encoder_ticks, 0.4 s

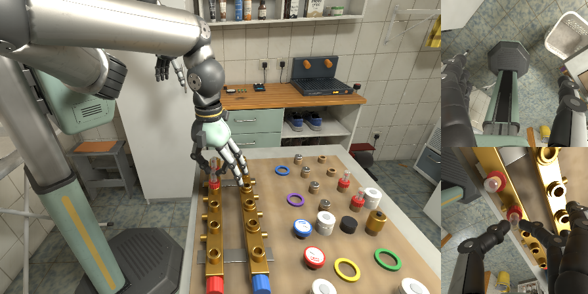R joints 54 136 -59 136 -74 20 165, 173 -536 135, 1 0 -100, 40 -91 0, 10, tips 0 -15 145, 23 78 145, 0 13 146, -23 78 145. L joints 136 5 -106 106 -65 41 -77, 408 -47 239, 0 0 -100, 0 -100 0, 126, tips 0 76 145, 23 -74 147, 0 -74 147, -23 -74 147. Torso joints 738. Base. Camera -132 -881 482, 60 61 -52, 70 -71 -4
2666,3601,1377,3591,1205,2281,3928,10,0,-15,145,23,78,145,0,13,146,-23,78,145,3598,2109,846,3254,1305,2517,1175,126,0,76,145,23,-74,147,0,-74,147,-23,-74,147,738,0,0,2048

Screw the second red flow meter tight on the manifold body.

2665,3603,1379,3591,1205,2284,3909,12,0,-16,145,23,78,145,0,14,146,-23,78,145,3598,2109,846,3254,1305,2517,1175,126,0,76,145,23,-74,147,0,-74,147,-23,-74,147,738,0,0,2048
